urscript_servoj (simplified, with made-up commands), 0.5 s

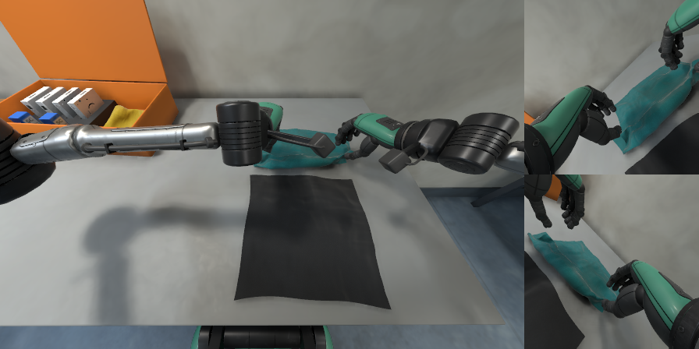R joints 76 86 -69 135 47 -38 46, 514 -210 54, 30 13 -94, 88 36 33, 25, tips 15 27 125, 21 67 126, 4 67 126, -13 67 122, -28 69 110. L joints 95 33 -84 125 28 -85 78, 517 -22 79, 33 -5 -94, -92 22 -33, 29, tips 15 -25 124, 21 -69 125, 4 -69 125, -13 -69 122, -28 -71 109. Torso joints 141. Base. Head 0 38. Camera 197 0 367, 60 0 -80, 0 -100 0
right: servoj([1.3341, 1.5050, -1.2089, 2.3537, 0.8134, -0.6680, 0.7965])
right: rq_move(188)
right: set_thumb([0.015, 0.027, 0.125])
right: set_index([0.021, 0.067, 0.126])
right: set_middle([0.004, 0.067, 0.126])
right: set_ring([-0.013, 0.067, 0.122])
right: set_little([-0.028, 0.069, 0.110])
left: servoj([1.6582, 0.5678, -1.4676, 2.1890, 0.4856, -1.4800, 1.3651])
left: rq_move(179)
left: set_thumb([0.015, -0.025, 0.124])
left: set_index([0.021, -0.069, 0.125])
left: set_middle([0.004, -0.069, 0.125])
left: set_ring([-0.013, -0.069, 0.122])
left: set_little([-0.028, -0.071, 0.109])
set_torso([0.141])
set_base([0.000, 0.000, 0.0000])
set_head([-0.0007, 0.6648])

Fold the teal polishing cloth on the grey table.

right: servoj([1.3891, 1.5201, -1.1516, 2.3385, 1.0110, -0.7288, 0.6621])
right: rq_move(177)
right: set_thumb([0.015, 0.025, 0.125])
right: set_index([0.021, 0.068, 0.126])
right: set_middle([0.004, 0.068, 0.126])
right: set_ring([-0.013, 0.069, 0.122])
right: set_little([-0.028, 0.071, 0.110])
left: servoj([1.6934, 0.6750, -1.4094, 2.1072, 0.7685, -1.1750, 0.9699])
left: rq_move(166)
left: set_thumb([0.015, -0.023, 0.124])
left: set_index([0.021, -0.071, 0.125])
left: set_middle([0.004, -0.071, 0.125])
left: set_ring([-0.013, -0.071, 0.122])
left: set_little([-0.028, -0.074, 0.109])
set_base([0.000, 0.000, 0.0001])
set_head([0.0012, 0.6654])
